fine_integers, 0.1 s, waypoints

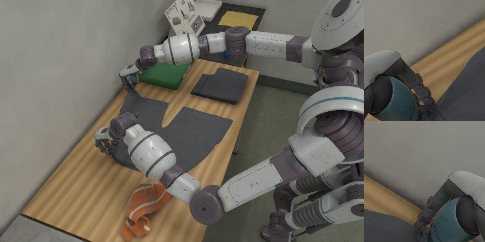R 1019 -209 73, 1 0 -100, 100 0 1, 0, tips 20 51 152, 32 64 155, 4 63 153. L 906 211 64, 1 0 -100, -100 1 -1, 0, tips 23 -49 152, 33 -68 155, 7 -64 153. Base. Camera 275 949 1136, 25 -67 -70, -94 -35 0
101913,-20943,7252,22230,22121,86,0,2014,5120,15184,3176,6354,15450,436,6276,15317,90641,21114,6435,-22064,22290,-169,0,2293,-4916,15238,3300,-6835,15514,650,-6431,15342,0,0,0

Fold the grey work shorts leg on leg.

100972,-20986,8351,22316,22071,109,0,2505,8154,13765,2824,4145,14381,625,5320,14819,90110,21117,7039,-22010,22361,-230,0,2606,-8076,13795,2852,-4414,14402,656,-5642,14872,13,0,-1
